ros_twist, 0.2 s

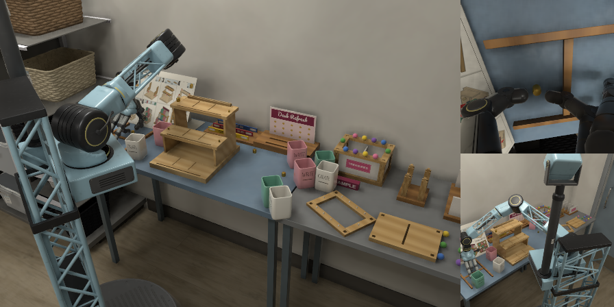R 401 645 17, -7 -2 -100, -95 -30 7, 28, tips 0 -28 157, 30 122 159, 0 24 158, -30 123 159. Base. Camera -137 -1249 1020, 43 74 -52, 85 -52 -3

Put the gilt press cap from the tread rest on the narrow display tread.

twist: {linear: {x: -0.002, y: -0.003, z: -0.057}, angular: {x: 0.00, y: 0.00, z: 0.00}}
gripper: {position: 0.025}
thumb: {thumb_x: 0.000, thumb_y: 0.000, thumb_z: 0.000}
index: {index_x: 0.000, index_y: 0.007, index_z: -0.002}
middle: {middle_x: 0.000, middle_y: 0.001, middle_z: 0.005}
ring: {ring_x: 0.000, ring_y: 0.000, ring_z: 0.000}
cmd_vel: {linear: {x: 0.000, y: 0.000}, angular: {z: 0.00}}
